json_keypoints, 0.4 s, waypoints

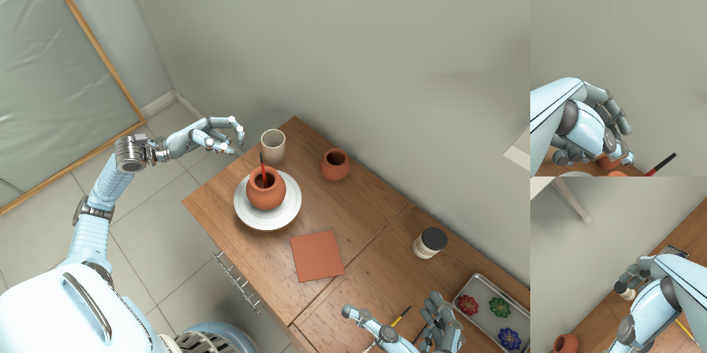R 475 -230 1220, 34 88 -34, 77 -47 -43, 108, tips 16 10 120, 25 170 118, 7 170 118, -12 171 113, -28 167 91. L 528 242 1118, 27 -94 -19, -96 -28 5, 21, tips 16 -70 128, 26 -108 127, 7 -108 127, -9 -63 72, -20 -61 63. Camera 315 -188 1720, 29 43 -85, 75 -66 -8
{"right": {"points": [434.7, -335.0, 1260.7, 426.0, -199.9, 1247.6, 524.9, -259.5, 1192.5], "thumb": [15.9, 10.5, 120.1], "index": [25.1, 169.9, 117.8], "middle": [6.7, 170.1, 117.7], "ring": [-11.6, 170.7, 113.0], "little": [-28.2, 167.1, 90.8]}, "left": {"points": [496.3, 355.3, 1140.8, 508.4, 236.2, 1118.6, 547.9, 247.7, 1116.6], "thumb": [16.1, -70.3, 128.2], "index": [25.6, -108.1, 127.2], "middle": [6.5, -108.1, 127.2], "ring": [-9.2, -63.3, 71.6], "little": [-20.4, -60.8, 63.2]}}

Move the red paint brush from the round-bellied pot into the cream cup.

{"right": {"points": [434.6, -335.2, 1260.5, 425.9, -200.1, 1247.5, 524.9, -259.7, 1192.4], "thumb": [15.9, 9.1, 119.3], "index": [25.0, 169.9, 117.7], "middle": [6.6, 169.4, 118.3], "ring": [-11.5, 170.2, 113.0], "little": [-27.8, 167.3, 90.6]}, "left": {"points": [515.0, 281.3, 1107.1, 525.1, 161.1, 1090.4, 565.3, 171.7, 1090.0], "thumb": [16.2, -69.8, 128.8], "index": [24.8, -108.2, 127.5], "middle": [7.3, -108.6, 127.4], "ring": [-9.4, -63.4, 72.3], "little": [-19.6, -60.9, 63.2]}}
